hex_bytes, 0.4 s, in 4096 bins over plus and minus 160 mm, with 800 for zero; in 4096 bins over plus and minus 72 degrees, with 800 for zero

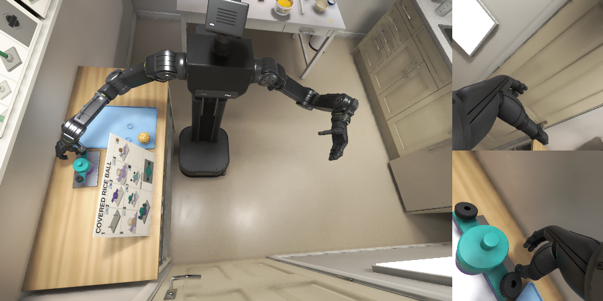R -597 1081 374, 0 100 0, -89 0 -46, 36, tips 14 17 104, 19 65 105, 6 66 105, -8 34 55, -18 33 50. L 465 639 304, -85 2 -52, -51 -20 83, 81, tips 13 10 103, 18 -89 104, 3 -89 105, -11 -90 102, -24 -88 86. Base. Camera 1161, 14 92 38, 99 -15 0

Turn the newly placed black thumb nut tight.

84D68C8088008008008498077BE80A80080080080080080080080080080080080080280F7FA8008008000008008008008008008008008008008008008008008008008027FD7FF
